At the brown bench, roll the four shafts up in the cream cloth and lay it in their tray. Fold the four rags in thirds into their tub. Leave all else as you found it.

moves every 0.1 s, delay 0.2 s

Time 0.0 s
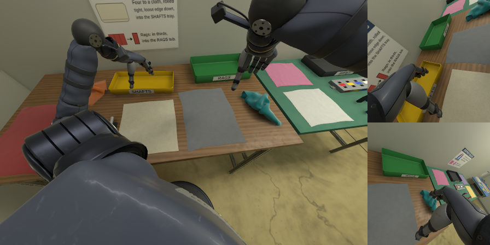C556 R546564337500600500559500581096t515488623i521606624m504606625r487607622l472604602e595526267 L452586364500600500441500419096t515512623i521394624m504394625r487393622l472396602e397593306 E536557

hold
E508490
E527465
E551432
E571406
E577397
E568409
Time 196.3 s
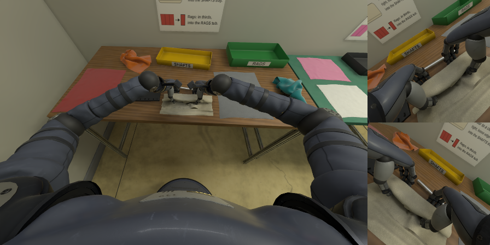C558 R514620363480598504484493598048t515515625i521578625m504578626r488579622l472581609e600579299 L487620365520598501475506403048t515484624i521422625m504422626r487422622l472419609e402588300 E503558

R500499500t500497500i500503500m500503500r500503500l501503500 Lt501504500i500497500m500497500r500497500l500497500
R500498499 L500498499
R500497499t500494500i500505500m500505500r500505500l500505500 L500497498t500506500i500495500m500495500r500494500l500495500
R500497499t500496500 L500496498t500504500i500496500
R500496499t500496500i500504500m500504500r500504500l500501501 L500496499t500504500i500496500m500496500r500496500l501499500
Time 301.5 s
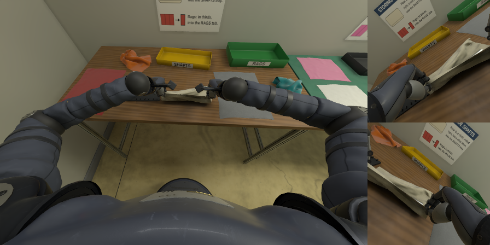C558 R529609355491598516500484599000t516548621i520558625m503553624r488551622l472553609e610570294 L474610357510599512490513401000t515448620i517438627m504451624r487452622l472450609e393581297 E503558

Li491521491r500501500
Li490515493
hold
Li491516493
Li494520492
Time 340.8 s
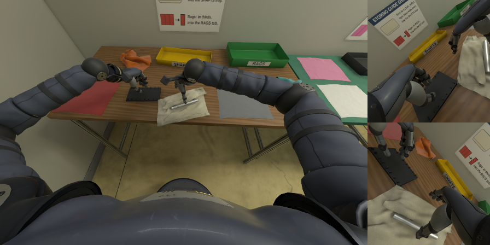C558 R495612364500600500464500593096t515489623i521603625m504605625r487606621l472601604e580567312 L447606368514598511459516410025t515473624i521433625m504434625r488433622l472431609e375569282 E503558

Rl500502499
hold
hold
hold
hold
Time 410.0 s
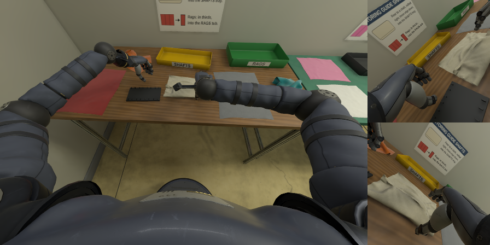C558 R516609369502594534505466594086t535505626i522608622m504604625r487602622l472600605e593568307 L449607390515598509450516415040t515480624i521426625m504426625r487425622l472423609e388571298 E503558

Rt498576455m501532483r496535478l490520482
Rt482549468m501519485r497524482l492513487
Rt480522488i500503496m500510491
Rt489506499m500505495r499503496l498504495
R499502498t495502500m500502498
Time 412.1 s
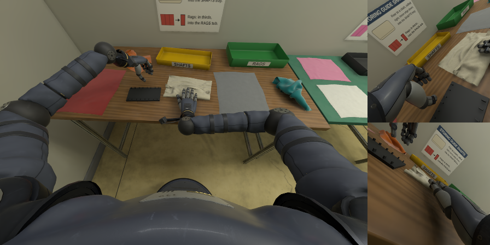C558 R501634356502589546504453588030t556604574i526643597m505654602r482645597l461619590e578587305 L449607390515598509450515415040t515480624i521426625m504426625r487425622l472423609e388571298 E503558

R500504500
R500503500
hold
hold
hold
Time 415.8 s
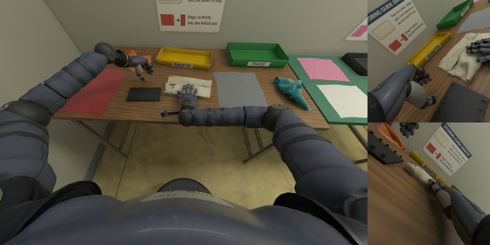C558 R502636366507589545502454589030t556604574i526644597m505654602r482645597l460621587e576585307 L449607390515598509450515415040t515480624i521426625m504426625r487425622l472423609e388571298 E503558

R500501495
R500500492l499502497
R500500492l499503495
R500500492l499504494
R500500492l500503496
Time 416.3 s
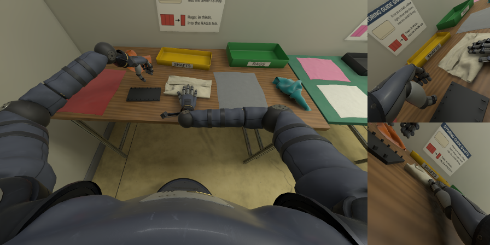C558 R502636364507589545502454589030t556604574i526644597m505654602r482645597l461620589e576585307 L449607390515598509450515415040t515480624i521426625m504426625r487425622l472423609e388571298 E503558

R499500492
R499500491l500499500
R499500491
R500500492l499502497
R499501492l499504495
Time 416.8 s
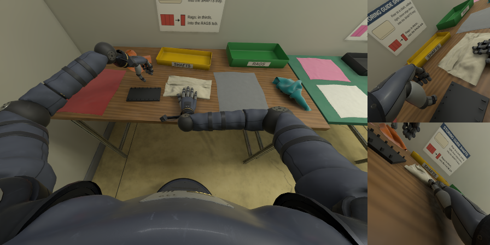C558 R502636359507589545502454589030t556604575i526644597m505654602r482645597l461620589e577587306 L449607390515598509450515415040t515480624i521426625m504426625r487425622l472423609e388571298 E503558

R499501492e499499501
R500500491
R500500491l500502497
R500500492l500499500
R499500492
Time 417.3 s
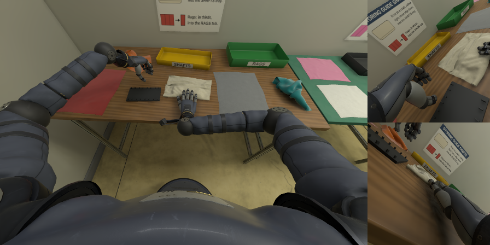C558 R502636355507589545502454589030t556604575i526644596m505654602r482645597l460621587e577587306 L449607390515598509450515415040t515480624i521426625m504426625r487425622l472423609e388571298 E503558

R499500492l499502497
R499500491l499504495
R500500492
R500500492
R500501494i501499501
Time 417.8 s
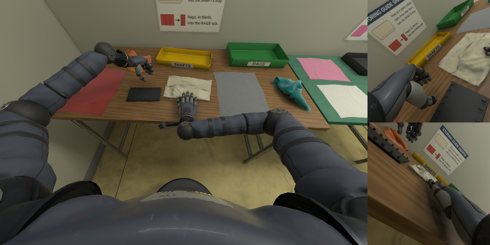C558 R501636350507589545502454589030t556604575i526644596m505654602r482645597l460620589e577588305 L449607390515598509450515415040t515480624i521426625m504426625r487425622l472423609e388571298 E503558

R500501497
R500500499
hold
hold
hold
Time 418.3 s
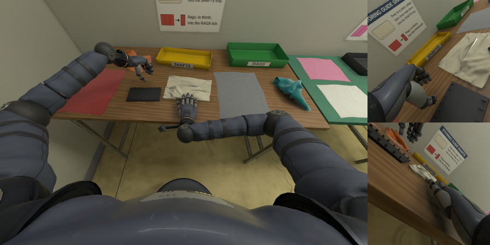C558 R501636348507589545502454589030t556604575i527644596m505654602r482645597l460620588e577589304 L449607390515598509450515415040t515480624i521426625m504426625r487425622l472423609e388571298 E503558

Ri500499502
hold
R500495501i499499502
R500489502
R501484504i500499500e502489505
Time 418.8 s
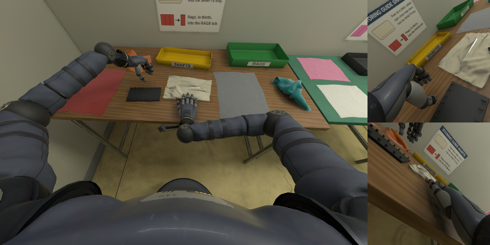C558 R501636348507589545502454589030t556604575i527644597m505654602r482645597l460620588e577589305 L449607390515598509450515415040t515480624i521426625m504426625r487425622l472423609e388571298 E503558

R503483506i500500499
R506481511498500500500i500500499
R510481515496500501500i500499500
R513478519495500503500i500503496
R514478520495500503500
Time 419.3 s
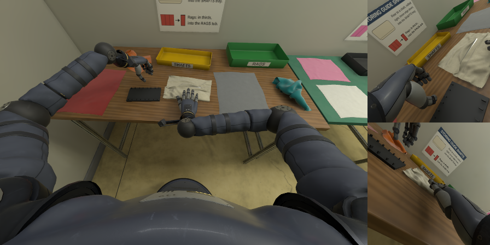C558 R503627352506590544502456590028t556604575i526640601m505654602r482645597l460621588e581583307 L449607390515598509450515415040t515480624i521426625m504426625r487425622l472423609e388571298 E503558

R516478522495500503500e516480502
R517480523495500503500
R519482525495500503500i501503496
R521485526495499502500
R522487527495498502500
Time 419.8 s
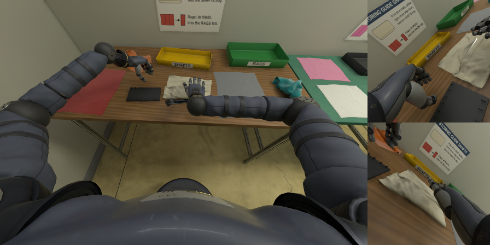C558 R511616363501594535504465594028t556604575i526641601m505654602r482645597l460621588e590573307 L449607390515598509450515415040t515480624i521426625m504426625r487425622l472423609e388571298 E503558

R523489527496498503500
R524490528496498503500e514486496
R524491527496498502500
R517493519497498502500
R507497508
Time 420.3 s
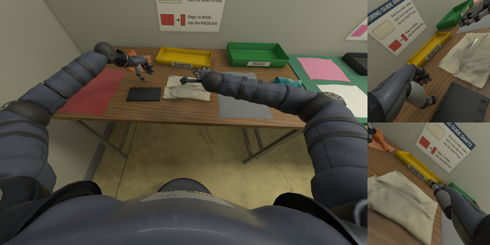C558 R521610376497596527503473596028t556604575i527641601m505654602r482645597l460621588e596568305 L449607390515598509450515415040t515480624i521426625m504426625r487425622l472423609e388571298 E503558

hold
hold
hold
hold
hold
R500501499
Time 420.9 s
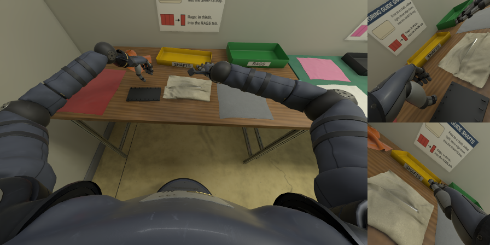C558 R525609381495597524501476597028t556604575i527641601m505654602r482645597l460621588e598566304 L449607390515598509450515415040t515480624i521426625m504426625r487425622l472423609e388571298 E503558

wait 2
Rl501500500
Rt506496502i500500499m500499501
Rt521476515i498491509m500492508r501497504
Rt519447533i496480516m500476517r502487513l501500500
Rt492420545i495472518m499466518r503480517l505494506
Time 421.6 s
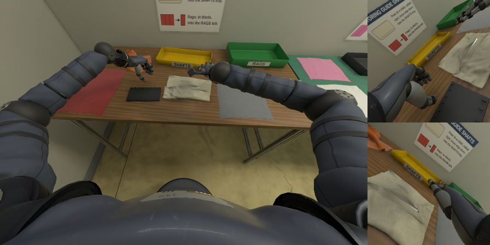C558 R525609381495597524501476597031t563598578i526637604m505651604r482644598l461619590e598566304 L449607390515598509450515415040t515480624i521426625m504426625r487425622l472423609e388571298 E503558

Rt447410536i497479513m499466514r504475516l508489510
Rt446435517i498486507m500477507r503476512l508488509
Rt461465502i499493503m500488503r502482507
Rt485485497m500495501
Rt492494498i500498501m500498500l502498502
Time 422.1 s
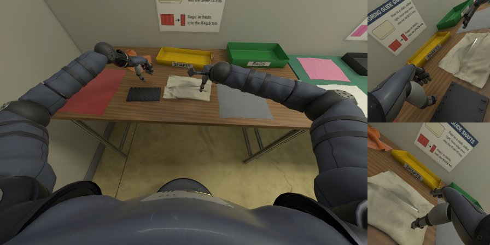C558 R525609381495597524501476597096t523494625i521608623m504608625r487610620l470606601e598566304 L449607390515598509450515415040t515480624i521426625m504426625r487425622l472423609e388571298 E503558

Rl502498502
R501500503499500500500t498506501i500491501m500494500r500495500l501496502 L504501503500498500500t500499500i500501500m500501500r500501500l500501500
R504502510497500501500t499507501i500494501 L515504510498493501500
R506504516495499501500t500513501i500491500m500489500r500489500l500494503 L525507516497489501500t500498500r500502500l500502500
R508506519494499502500t500512501i500489500m500488500r500488500l500495503 L530508518496488502500t500493499i500503500m500502500r500501500
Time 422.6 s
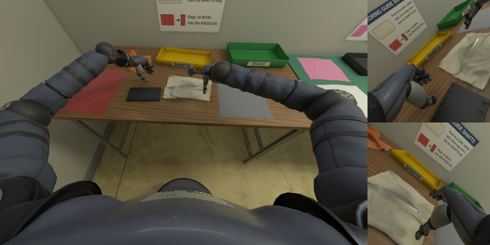C558 R526609383494597522501478597094t515492624i521599625m504602625r487603622l473599605e598566305 L452607392514599509453514413039t515480624i521426625m504426625r487426622l472424609e391571300 E503558

R508506518494499502500i500487500m500488500r500488500l500490503 L530508518496487502500t500499500i500501500m500501500r500502500l500502500
R507506517494499502500t500503499i500487500m500488500r500488500l500489502 L529508517497487502500t500492498i500504499m500503499r500501500
R506506516494499501500t500502498i500488500m500488500r500488500l500489501 L528509516497488501500t500501500i500501500m500501500r500502500l500502500
R506508516495499500500t500507499i500489500m500488500r500488500l500489500 L528510515498489501500t501492499i500504500m500502500
R505510515495500500500t500510499i500488500m500488500r500488500l500490500 L528512513498490501500t500504501i500499501m500500501r500503500l500503500
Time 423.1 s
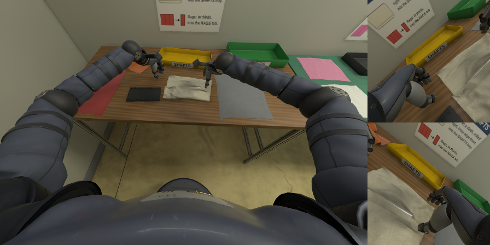C558 R530613392491599510500490599063t515504625i521581625m504584625r487584622l473584609e594565307 L467612401510599504474507404029t515473623i521430625m504429625r487428622l472426609e408572311 E503558

R505511514495501500500t500511500i500495500m500489500r500489500l500494500e487498507 L528513512497491501500t500493499i500504499m500502499
R504509512496500500500t500511500i500495500m500495500r500495500l500495500 L524510509498492501500t499503501i500501500m500502500
R502504507498500500500t500511500i500497500m500496500r500496500l500496500 L513505504t500495499i500504499
R501501501t500504500i500496500 L503501501t500504501i500499501
Ri500499500 L499499500500500500500
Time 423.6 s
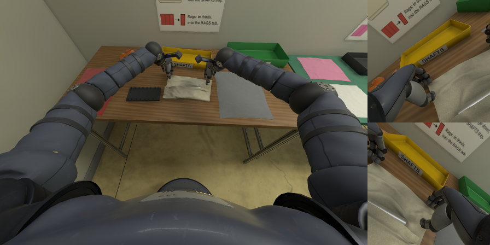C558 R532617398491600502500498600035t515520624i521570625m504570625r487570622l473573609e587565310 L479617406508600502489502401025t515472624i521432625m504431625r488431622l472429609e423573317 E503558

Rt500503500i500498500
Rt501515497i500493498m500496499
Rt500501500i501500500m500499500
R500500500t499500500i500501500r500499500l500499500 L500501500t500499500i500501500m500501500r500501500l500501500
R500505501 L501506501
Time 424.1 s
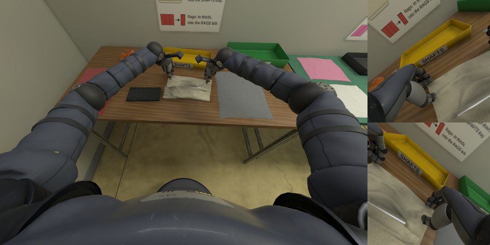C558 R532617398491600503500497600020t516530623i521564624m504566625r487569622l473571609e588565310 L479617407508600501489502401028t515475624i521431626m504431625r488431622l472429609e423572317 E503558

R500512502 L503512502i500501500m500501500
R501512502 L502512502
R501507501 L500508502e501500499
R500503500t500499500i500501500l500499500 L500504500e500498500
R499503499t501504500i500499500m500499500r500495500l500494500 L500503499
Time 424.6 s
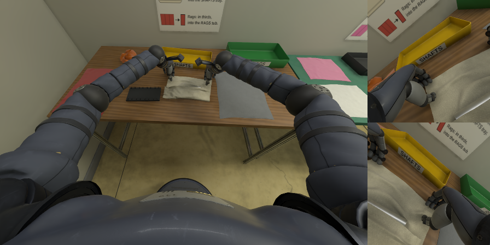C558 R532621399491600503500497600026t515526624i521567625m504567625r488568622l472570609e587567310 L480621408508600502488503401026t515474624i521432626m504433625r488432622l472430609e425574317 E503558

Rt501508498i500497499m500498499 L500504500
R500503500t501512497i500494499m500497499 Lt500501500
Rt500507498i500496499r500498500l500498500
Rt500501500i500499500
Rt500497502m500500501r500498500l500498500
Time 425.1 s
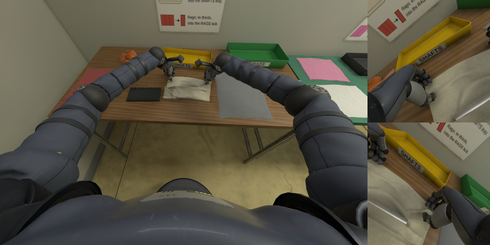C558 R532622399491600503500497600012t516536622i521562624m504564624r488563622l472564609e587567310 L480622408508600502489503401026t515473624i521432626m504433625r488432622l472430609e425574318 E503558

Rt500496502 Lt500499501i500502500m500502501r500502500l501502500
Rt500503500i500498500m500498501r500498500 L500503499t500494499i500505499m500501500r500506500l501506500
R500502499t500505499i500497500l500499500 L499504498t501484496i500510498m500504499r500506500l500507500
R500502498t501512496i500493499m500496499r500498500l500498500 L499504498t503473490i499515495m500508497r500506500l500506500
R500502497500500500500t501513495i500493498m500495499r500498500 L499503498501500500500t503475489i499514495m500508497
R500502497t501514495i500492498m500495499r500498500l500498500 L499502497t502483492i499510496m500507498r500503500l500503500
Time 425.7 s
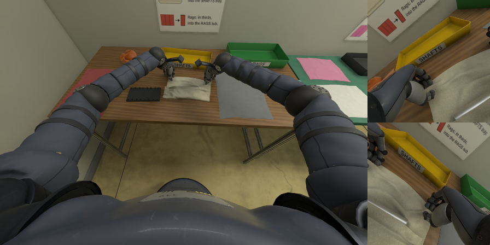C558 R532622399491600503500497600006t516539622i521559624m504561624r488560622l472562609e587567310 L480622407508600502488503401003t516458620i521443623m504437624r488439622l472437609e425574317 E503558

R501501497t501510496i500493498m500496499r500498500l500498500 L499501497t502485493i500511496
R501501497501500500500t502516493i499489496m500494499r500498500l500498500 L499501497i500513495m500503500r500503500l500502500
R500501497t502516492i499488495m500494498r500498500l500497500 L500501497t502490496i500512496m500503500r500503500l500503500
R500501497t502516492i499488495m500493498r500498500 L500501497501500499500i499512496r500503500
Rt502516492i500487495r500498500l500497500 L500501498t502489495i499513495m500504499r500503500l500503500
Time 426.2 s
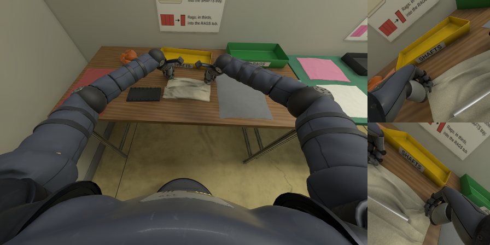C558 R532622397491600504500496600000t516547619i521556624m504557623r488556621l472559609e589568309 L480622406508600503488504401000t516449617i521444623m504444622r488442622l472440609e423575317 E503558

R500500498501500500500i500486495m501495499r500498500 L499501498t503488494i499514495r500503500l500503500
R500500498t502516492m501495499r500498500 L499501498501500500500m501504499r500503500
R500501498501500500500t502517491i498485494m501494498r500498500l501498500 L499501498t503487494l500502500
R500501498501500500500r500498500 L500501498501500500500t503486493i498514494m501504499r500502500l500502500
R500501499501500500500 Li497515494m500505499r500502500
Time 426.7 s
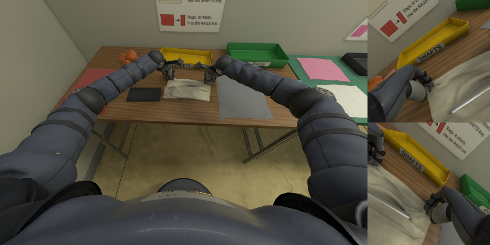C558 R532622396491599506500494600000t517551619i522555624m504554623r488553621l472555609e590568308 L479622405509599505488506401000t515449618i522445624m504446623r487446622l472445609e421576316 E503558

Ri500485494l500499500 Lt503486493
Rr500499500 Li498516493l500501500
Rm500494498 Lt504484492i500517493m500505498r500501500
R500501500 L499502500r500501500l500501500
Rt502516492
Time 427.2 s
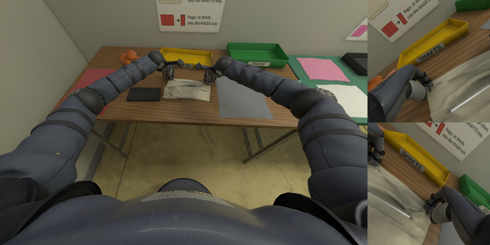C558 R532622396491599507500493600000t517550619i523555625m504554623r488551621l472553609e591568308 L480622404509599506488507401000t515449619i522445625m504447624r487448622l472447609e420576315 E503558

Rm501494498 Lt504484491m501506497r500501500l500501500
Ri497485494l500499500 Lr500501500
Rm501493497r500499500
Rm500493497
Rt502517491i497484493
R500500501 L499500500
R500499501 L499499500
R500498502m501492497r500499500l500499500 L498497500
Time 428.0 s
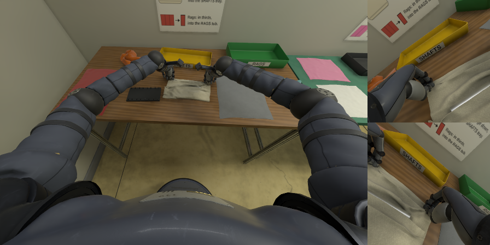C558 R532622396491599507500493600000t516551619i523555625m504554624r488550621l472552609e591568308 L480622404509599506488507401000t515448619i524448624m505447624r487450622l472448609e420576315 E503558

R499497502 L498496500
R499495501 L499494499
R498493500 L499493498
R499492501 L499492498
R498493501 L498492498
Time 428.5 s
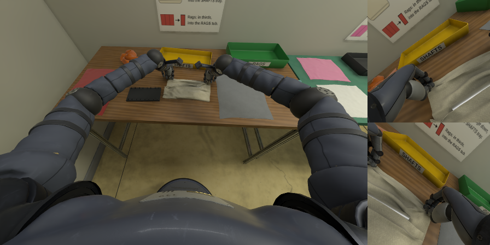C558 R532620396491599507500493600000t517551620i523555625m504553624r488549621l472551609e590567308 L479620404509599505488506401000t515448619i524448624m505447624r487450622l472448609e419575315 E503558

R498493501 L499492498
R498493501 L499493498
R499495501
hold
hold
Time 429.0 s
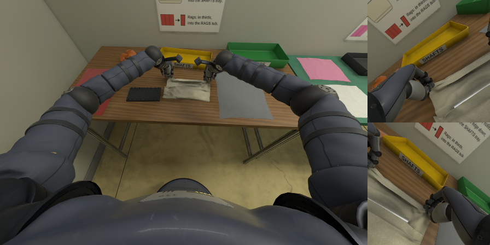C558 R531617397491599507500493600000t517551620i523555625m504553625r488549621l472551609e590566309 L478617403509599506488507401000t515448619i524448624m505447624r487450622l472448609e418574315 E503558

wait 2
R500496499 L500496497
R500492498 L499491494
R500490497 L499489493
R499491497 L499490493
R499491498 L500490493
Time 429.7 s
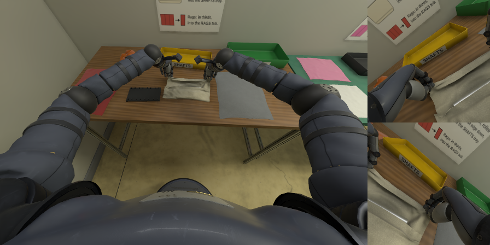C558 R531614396491599507500493600000t517551620i523555625m504553625r488549621l472551609e590565309 L478614401509599506488507401000t515448619i524448624m505447624r487450622l472448609e416573315 E503558

R499491498 L499490493
R499491497i497484493 L499491494
R499491496e503493500 L499491493
R499491495i496484493 L500491493
R500491494 L500491493
